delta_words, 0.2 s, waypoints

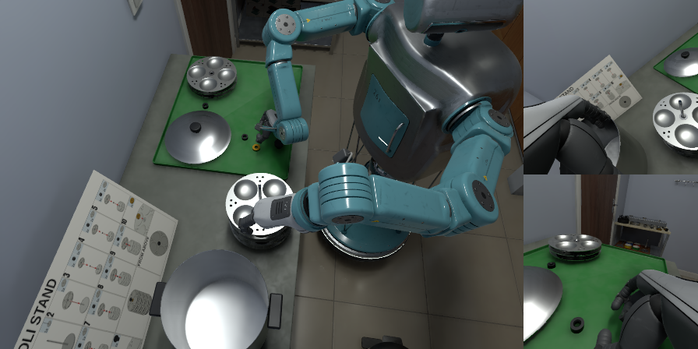R -32 942 733, -54 84 8, 15 0 99, 19, tips 16 23 107, 17 70 108, 6 43 74. L 21 620 260, 12 99 8, 99 -11 -11, 96, tips 15 12 123, 21 -106 124, 4 -106 125. Base. Camera 989, -2 86 52, 100 2 0

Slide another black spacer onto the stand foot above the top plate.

R left 47 down 30 away 7 tipaway 0 open 1t500500500i500500500m499500499 L right 1 ccw 1 B500500500
